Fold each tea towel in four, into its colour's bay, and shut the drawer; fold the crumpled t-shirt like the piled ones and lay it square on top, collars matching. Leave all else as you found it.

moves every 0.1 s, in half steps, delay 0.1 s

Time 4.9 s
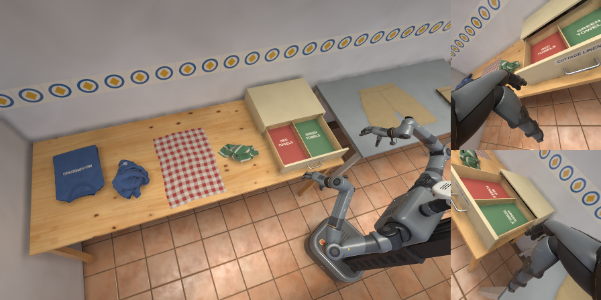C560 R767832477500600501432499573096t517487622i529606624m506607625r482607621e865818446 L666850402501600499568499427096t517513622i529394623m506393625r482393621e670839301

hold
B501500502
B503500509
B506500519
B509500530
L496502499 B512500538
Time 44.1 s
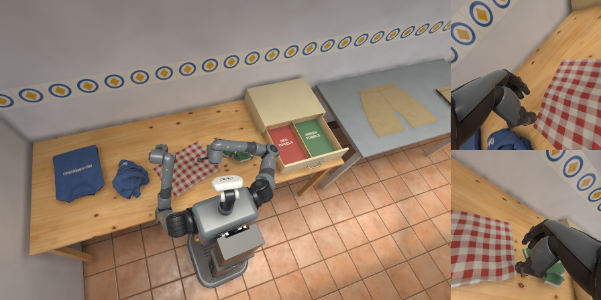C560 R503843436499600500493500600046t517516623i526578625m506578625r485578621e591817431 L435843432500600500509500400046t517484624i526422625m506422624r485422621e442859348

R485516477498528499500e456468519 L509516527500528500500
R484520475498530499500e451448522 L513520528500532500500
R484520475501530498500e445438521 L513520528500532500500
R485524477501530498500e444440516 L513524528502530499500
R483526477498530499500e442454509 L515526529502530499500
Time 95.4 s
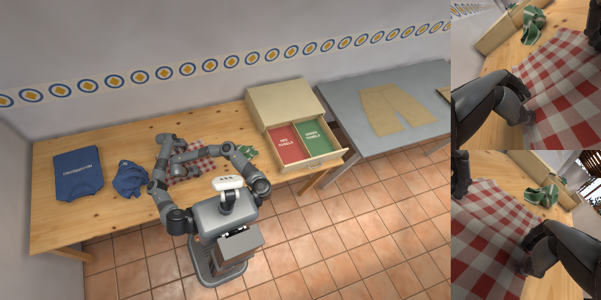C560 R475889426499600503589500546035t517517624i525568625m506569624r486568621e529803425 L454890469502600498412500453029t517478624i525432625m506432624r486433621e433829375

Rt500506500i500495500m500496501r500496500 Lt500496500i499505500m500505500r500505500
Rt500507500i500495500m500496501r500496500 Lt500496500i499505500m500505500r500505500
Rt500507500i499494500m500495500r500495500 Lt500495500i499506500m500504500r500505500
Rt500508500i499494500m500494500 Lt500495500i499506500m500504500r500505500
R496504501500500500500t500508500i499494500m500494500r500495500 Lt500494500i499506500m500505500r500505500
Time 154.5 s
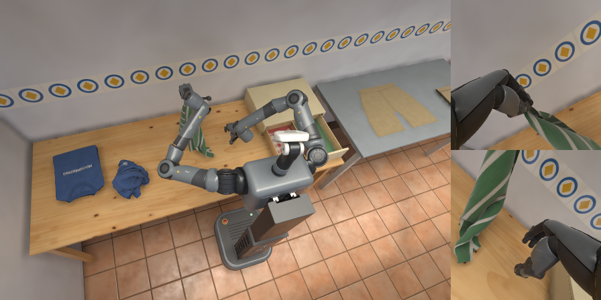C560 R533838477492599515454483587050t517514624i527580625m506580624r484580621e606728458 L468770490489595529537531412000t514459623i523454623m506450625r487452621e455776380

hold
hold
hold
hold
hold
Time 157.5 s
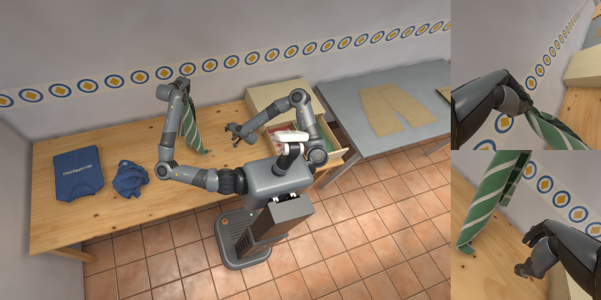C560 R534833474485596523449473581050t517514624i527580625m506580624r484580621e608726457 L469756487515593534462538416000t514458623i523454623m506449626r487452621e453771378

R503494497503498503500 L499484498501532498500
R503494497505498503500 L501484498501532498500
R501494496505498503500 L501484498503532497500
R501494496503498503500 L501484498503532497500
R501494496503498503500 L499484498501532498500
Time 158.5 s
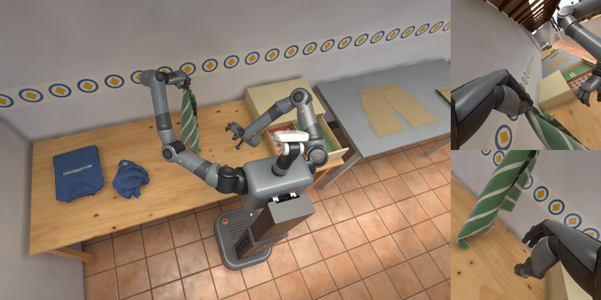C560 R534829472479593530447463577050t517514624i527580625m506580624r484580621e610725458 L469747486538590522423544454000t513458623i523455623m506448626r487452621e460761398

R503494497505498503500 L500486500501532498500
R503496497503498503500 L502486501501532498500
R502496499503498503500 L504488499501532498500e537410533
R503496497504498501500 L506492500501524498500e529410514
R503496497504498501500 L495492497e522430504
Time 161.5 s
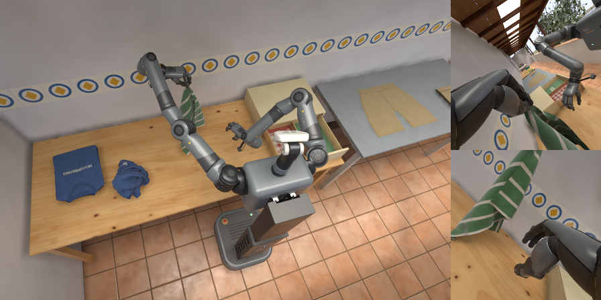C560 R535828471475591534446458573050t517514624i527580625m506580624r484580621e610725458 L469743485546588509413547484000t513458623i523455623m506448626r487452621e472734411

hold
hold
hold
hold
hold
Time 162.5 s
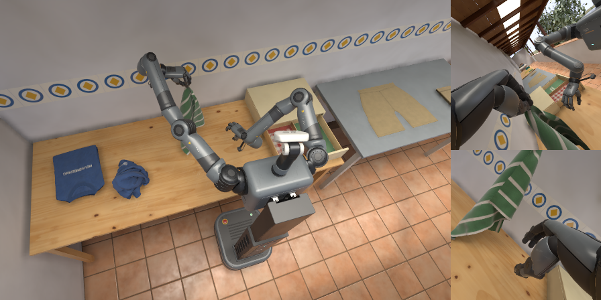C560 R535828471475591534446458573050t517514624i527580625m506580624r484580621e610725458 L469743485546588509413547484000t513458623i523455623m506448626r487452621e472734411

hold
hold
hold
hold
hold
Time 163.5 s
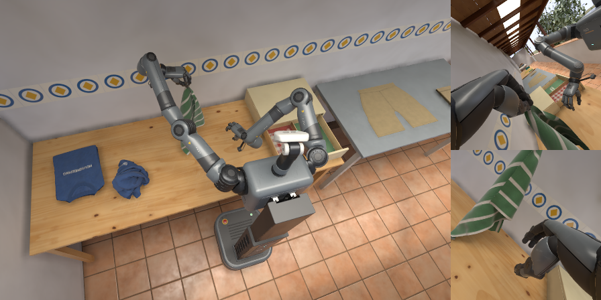C560 R535828471475591534446458573050t517514624i527580625m506580624r484580621e610725458 L469743485546588509413547484000t513458623i523455623m506448626r487452621e472734411

hold
hold
R502498499498506506500t500504500i500497500m500498500r500497500 L504498501500494500500
R505496495499510512500t500505500i500495500m500495500r500495500 L508496502500488500500
R509494490498514516500t500501500i500499500m500499500 L512496501500484500500
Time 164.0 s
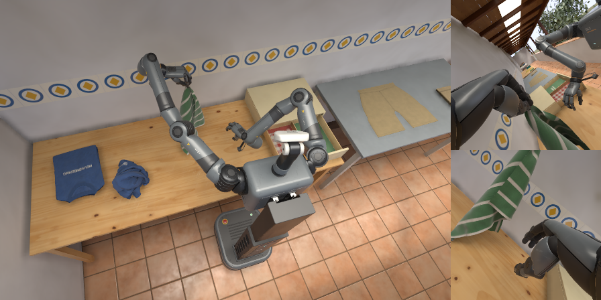C560 R535828471473590534449457575047t517515624i526578625m506579624r485579621e610725458 L470743485546589510413547481000t513458623i523455623m506448626r487452621e470736409

R509492488497516520500t501509499i500496499m500498500 L516494502500480500500
R511492489498518522500t500501500i500499500m500498500 L520494503500478500500e462522455
R511494489498520522500t500506500i500495500e489516503 L522494504501478498500e467512454
R511494490496520522500t500498500i500500501e476508496 L520494503501478498500
R509494490496518522500t500498500e480508497 L518494503500478500500
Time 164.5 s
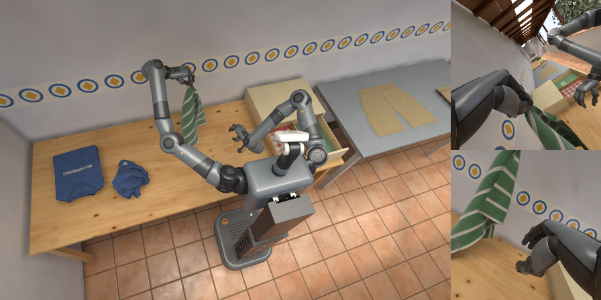C560 R537825469462585538471451582037t517521623i526574625m506575624r485575621e612730460 L475742487543589518418546465000t513458623i523455623m506448626r487452621e460742397

R507494489498518522500i500502500e484516500 L520494503500480500500
R508494492498520522500e489520503 L521494506500480500500
R510496494496520522500e493520504 L521494506500478500500
R510494494496518522500e482514497 L521494506502478501500
R508494494499518520500e476506496 L521496506502478501500
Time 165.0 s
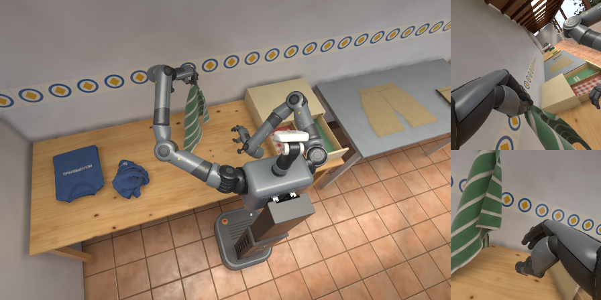C560 R539824467452577543496450586040t517518623i526575625m506575624r485575621e608734460 L480740488538589525427546450000t513458623i523455623m506448626r487452621e455743388

R506494493499518520500e471504492 L522496504500478500500
R505496495496520522500e468504489 L522494504500478500500
R505494497496520522500e472502490 L523496506500478500500
R504494499496520522500e473502491 L523496506500478500500
R506494502498518522500e472502488 L525496507500478500500
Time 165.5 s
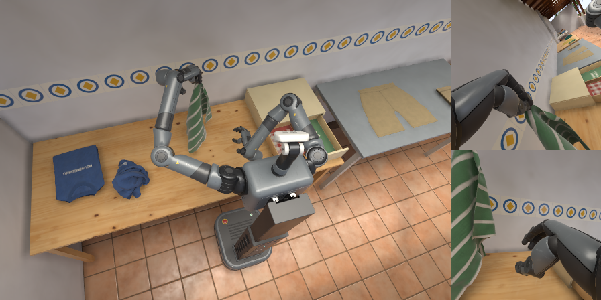C560 R541822466446568550521454586040t517518623i526575625m506575624r485575621e601735458 L485740490532589532438545436000t513458623i523455623m506448626r487452621e453742380

R504494499499518520500e474502489 L526494505502476501500
R504494499497520520500e476502489 L524494504502476501500
R504494499496520522500e478502490 L526494505500476500500
R504496501498518522500e474502487 L528496505501476498500
R504496501497518520500e478500488 L527498507500476500500
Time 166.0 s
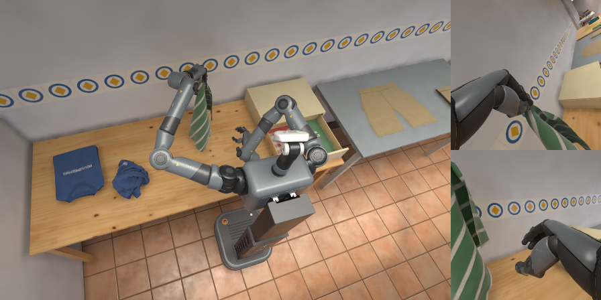C560 R542820466442557558545463581040t517518623i526575625m506575624r485575621e594736455 L492739492524589538454545423000t513458623i523455623m506448626r487452621e452738374

R502494501497520520500e478500488 L527496507500476500500
R501494502496520522500e482500489 L528496505500476500500
R501494502498518522500 L528496505500476500500
R502494501498518522500 L530496506502474499500
R501494502496518522500e494508498 L531496506502474499500
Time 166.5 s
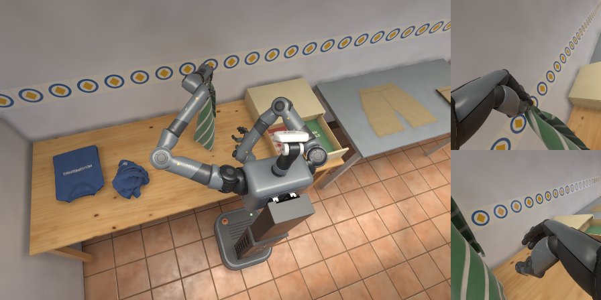C560 R542818467443547567565476572040t517518623i526575625m506575624r485575621e589736453 L498738494515589542472545415000t513458623i523455623m506448626r487452621e453735373

R501494504496518522500e488500493 L533496507500476500500t508467482
R501494504496518522500 L531498508500476500500
R501494504496520522500 L530498506500476500500
R501494504497520520500e498506499 L529498508500476500500
R499496504498516516500e489496493 L527498507500480500500
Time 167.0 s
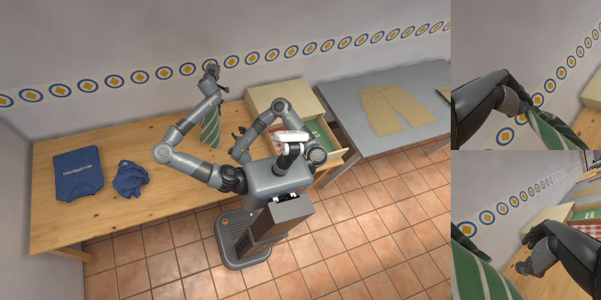C560 R543816468447538576580493560040t517518623i526575625m506575624r485575621e589739453 L506737495505589545492545411000t513458623i523455623m506448626r487452621e454735379

R499496504498510514500 L520496503500486500500
R499498502500506508500 L508498500500492500500
Re497496497
hold
L500498500
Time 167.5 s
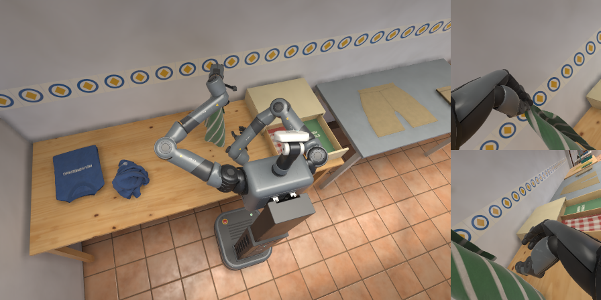C560 R543816469449534579584500554040t517518623i526575625m506575624r485575621e588738452 L510737496500589545501545411000t513458623i523455623m506448626r487452621e456735385

hold
hold
hold
hold
hold
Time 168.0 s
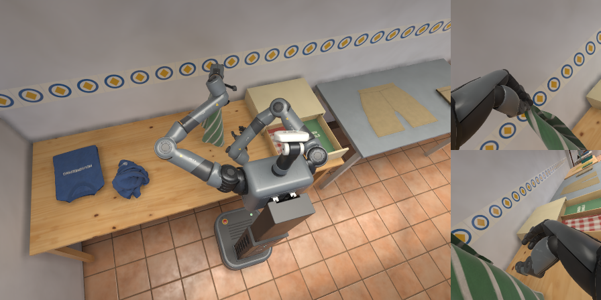C560 R543816469449534579584500554040t517518623i526575625m506575624r485575621e587738452 L510737497501589545500545411000t513458623i523455623m506448626r487452621e456735385

hold
hold
hold
hold
hold
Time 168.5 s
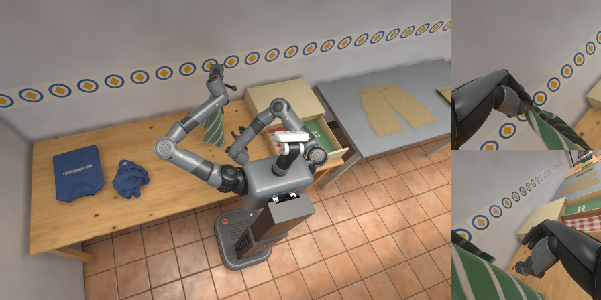C560 R542816469449534579584500554040t517518623i526575625m506575624r485575621e587738452 L510737497501589545500545411000t513458623i523455623m506448626r487452621e456735385

hold
hold
hold
hold
hold
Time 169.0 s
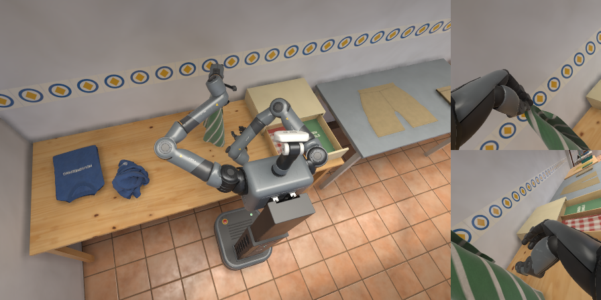C560 R542816469449534579584500554040t517518623i526575625m506575624r485575621e587738452 L510737497501589545500545411000t513458623i523455623m506448626r487452621e456735385

hold
hold
hold
hold
hold
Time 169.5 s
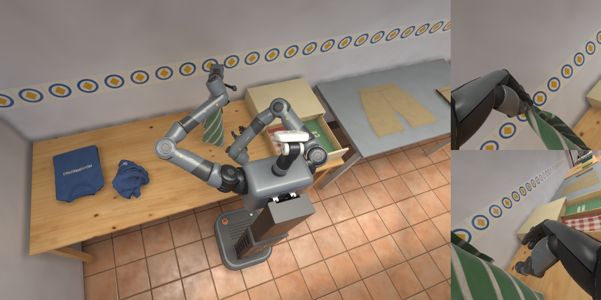C560 R542816469449534579584500554040t517518623i526575625m506575624r485575621e587738452 L510737497501589545500545411000t513458623i523455623m506448626r487452621e456735385

hold
hold
hold
hold
hold
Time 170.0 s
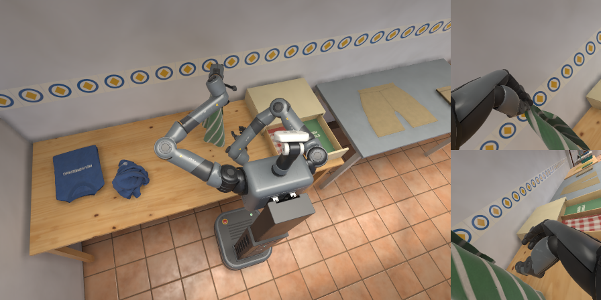C560 R542816469449534579584500554040t517518623i526575625m506575624r485575621e587738452 L510737497501589545500545411000t513458623i523455623m506448626r487452621e456735385

hold
hold
hold
hold
hold
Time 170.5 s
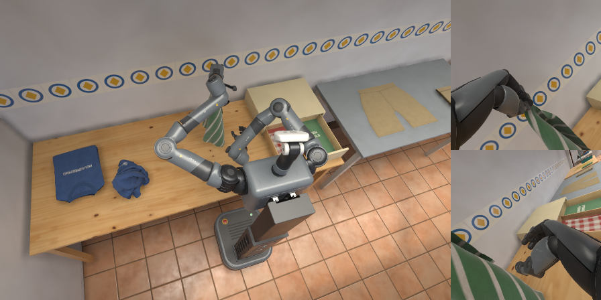C560 R542816469449534579584500554040t517518623i526575625m506575624r485575621e587738452 L510737497501589545500545411000t513458623i523455623m506448626r487452621e456735385

hold
hold
R495500509500494500500t500504500i500496500m500497500r500496500
R492500523502488501500t500505500i500495500m500495500r500495500
R488502536501484502500t500501500i500499500m500501500
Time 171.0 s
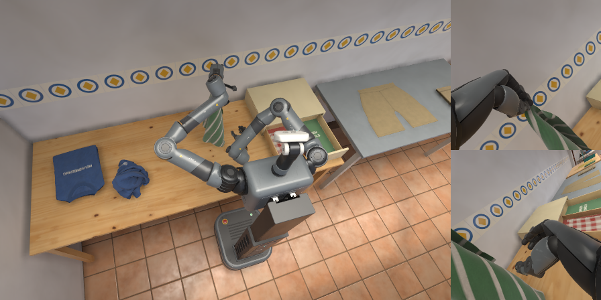C560 R542816470447534578583500556037t517520623i526573625m506573624r485574621e588738452 L510737496501589545500545411000t513458623i523455623m506448626r487452621e456735385

R486502544501482502500t500509499i500495499m500498500
R485502548503480503500t500501500i500498500e505476497
R483504547503478503500t500506499i500496499e496472491
R483504547501480502500t501512497i499492498m500495499e502476494
R483502547501480502500t500498500i500501500m500499500
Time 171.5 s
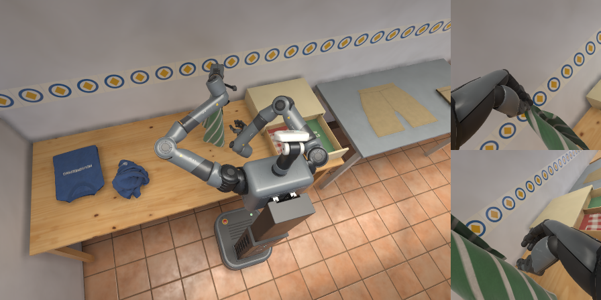C560 R537816482433530568571500570027t517526623i525568624m506571624r485570621e589732452 L510737497501589545500545411000t513458623i523455623m506448626r487452621e456734385

R485502550501480502500
R485504550501480502500t499492502
R485504548501478502500
R486502546501480502500
R486502538502484501500
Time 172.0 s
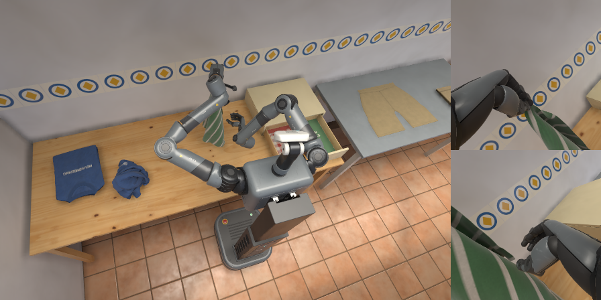C560 R532817495420527554556500583029t517524624i526570624m506570624r485570621e593730453 L510737497501589545500545411000t513458623i523455623m506448626r487452621e456735385

R490502528502488501500
R496500515
R499500504500498500500
R500498500
hold
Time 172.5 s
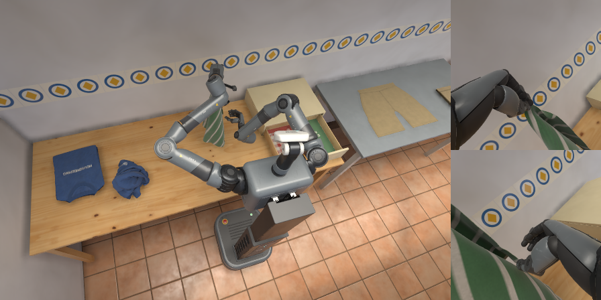C560 R530817500416527548550500587030t517524624i526570624m506570624r485570621e594730454 L510737497501589545500545411000t513458623i523455623m506448626r487452621e456735385

hold
hold
R495500503
R488502507
R482502514499500502500
R479502517
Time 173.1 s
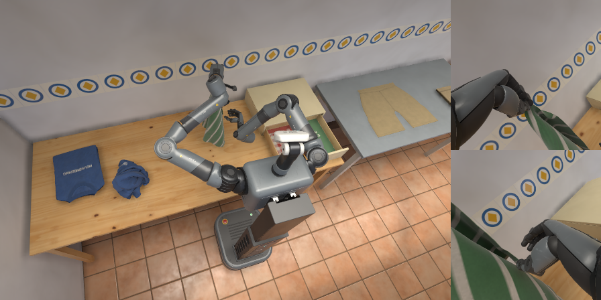C560 R528818501416526548550500587030t517524624i526570624m506570624r485570621e594731454 L510737497501589545500545411000t513458623i523455623m506448626r487452621e456735385

R476502519
R477502517
R478500519502502501500
R480500520
R480500520500500500500
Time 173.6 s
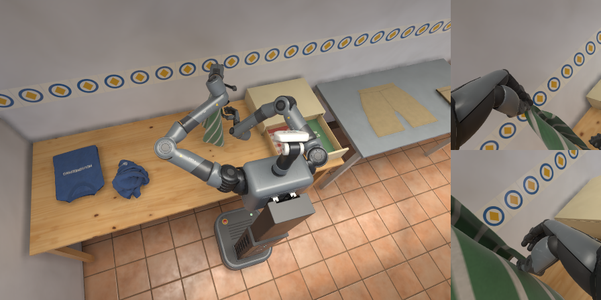C560 R522818507416525549550500586030t517524624i526570624m506570624r485570621e592734454 L510737497501589545500545411000t513458623i523455623m506448626r487452621e456735385

R482500520
R485502519
R488500513
hold
R499498502
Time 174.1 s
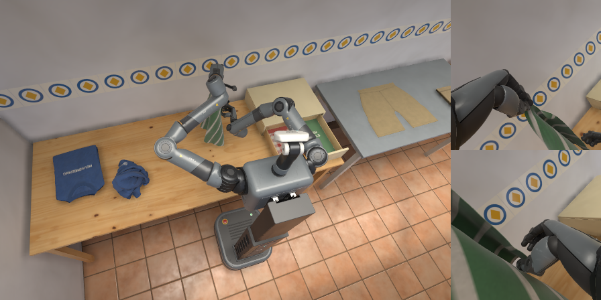C560 R518818511416525548550500587030t517524624i526570624m506570624r485570621e591737454 L510737497501589545500545411000t513458623i523455623m506448626r487452621e456735385

hold
R502500501
hold
hold
hold
hold
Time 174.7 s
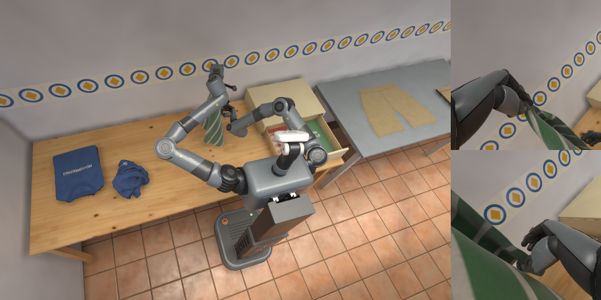C560 R518818511416526548550500587030t517524624i526570624m506570624r485570621e591737454 L510737497501589545500545411000t513458623i523455623m506448626r487452621e456735385

hold
hold
hold
Rt500506500i500497500m500496500r500496500
Ri500496500r500495500
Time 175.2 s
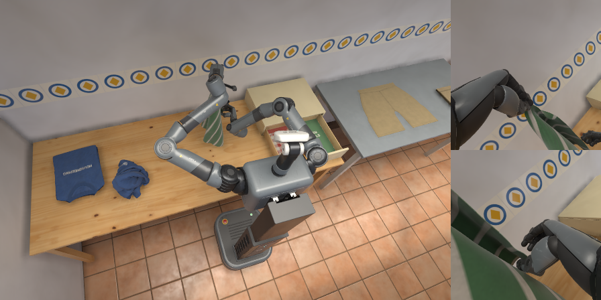C560 R518818511416526548550500587030t517524624i526570624m506570624r485570621e591737454 L510737497501589545500545411000t513458623i523455623m506448626r487452621e456735385

Rt500506500m500496500
Rt500505500i500496500m500496500r500495500
Rt500504500i500496500m500496500r500495500
Rt500504500i500496500m500496500r500495500
Rt500504500i500496500m500496500r500495500
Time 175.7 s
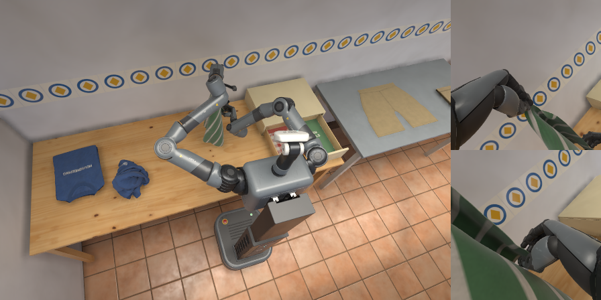C560 R518818511416526548550500587016t517532624i525564624m506564624r486563621e591737454 L510737497501589545500545411000t513458623i523455623m506448626r487452621e456735385

Rt500504500i500496500m500496500r500495500
Rt500504500i500496500m500496500r500495500
Rt500505500i500496500m500495500r500495500
Rt500505500i500496500m500495500r500495500
Rt500505500i500495500m500495500r500495500
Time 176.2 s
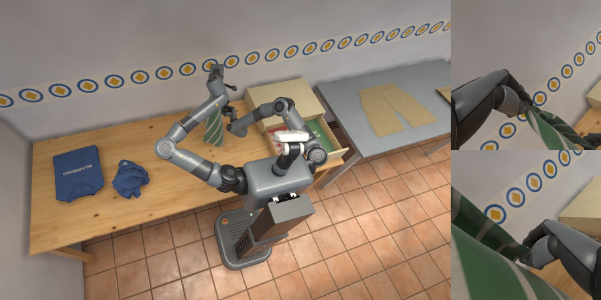C560 R518818511416526548550500587004t517537624i525559625m506558624r487556621e591737454 L510737497501589545500545411000t513458623i523455623m506448626r487452621e456735385

Rt500505500i500495500m500495500r500495500
Rt500507500i499494500m500494500r500495500
Rt500503499i499493499m500493499
Ri499491498
Rt502518494i499490496m500494496r500499500
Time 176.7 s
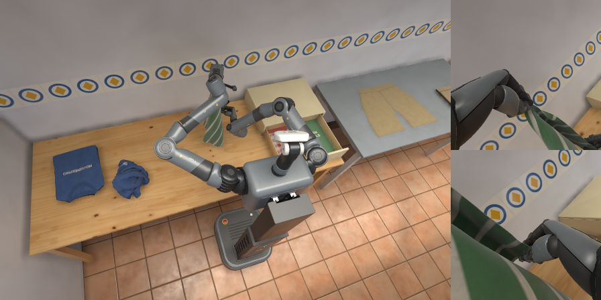C560 R518818511416526548550500587000t516538626i524556626m506553626r487549621e591737454 L510737497501589545500545411000t513458623i523455623m506448626r487452621e456735385

Rt504533488i499484493m500491495
Rt506546479i498478489m500488493
Rt506544478m500485492
hold
R504496501501498496500 L498500499500498500500
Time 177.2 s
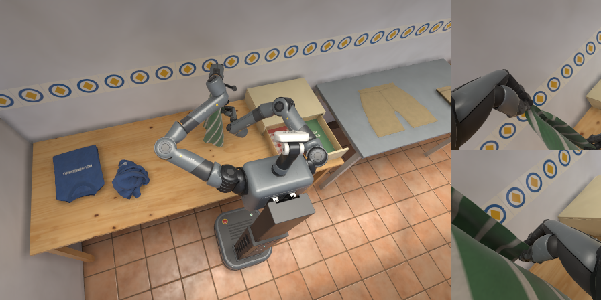C560 R518818511416526548550500587000t516540625i524555626m506555627r487548621e591737454 L510737497501589545500545411000t513458623i523455623m506448626r487452621e456735385

R511490505502496492500 L496502499500496500500
R520482511504494486500 L492504498500494500500
R527476515505490481500 L488504499499492502500
R528472518508490477500e509454490 L485506500499490502500
R526472519508490477500 L485506500500490500500
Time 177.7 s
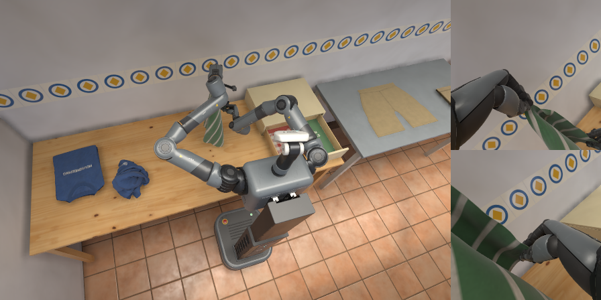C560 R522815513417533545546493589000t516540625i524555626m506555627r487548621e594731454 L508738496498589545504545411000t513458623i523455623m506448626r487452621e456735385

R524470519506490477500 L484508500498490499500
R524468517506488477500 L482508499498490501500
R523466516506488477500 L482508499499490502500
R522466518506490477500 L482508499500490500500
R520464518506490477500 L482508499498490499500
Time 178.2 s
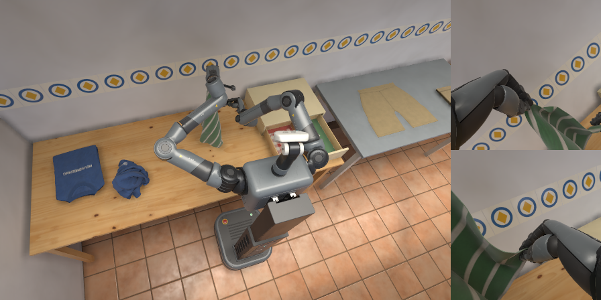C560 R529807518421547540533479592000t516540625i524555626m506555627r487548621e597719450 L503740497494590544512544411000t513458623i523455623m506448626r487452621e455735384

R518462517506490477500e525464492 L482506499498490499500
R518462517506490477500e538468498 L482506499500490500500
R518460517506490477500e538470496 L480508499500490500500
R516458519508488477500e535470493 L480510499500490500500
R516456519508488477500e533472492 L480506499500488500500
